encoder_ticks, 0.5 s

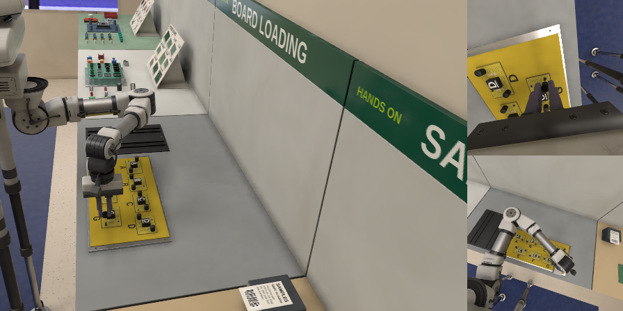R joints -9 93 86 130 86 91 -30, 447 -308 914, 0 -1 -100, -100 1 0, 14. Torso joints 628. Base. Camera 439 -1419 1729, 30 82 -48, 95 -29 9
1946,3104,3032,3522,3025,3080,1704,14,628,0,0,2048

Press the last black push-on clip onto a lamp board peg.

1945,3080,3087,3524,3078,3052,1704,0,628,0,0,2048
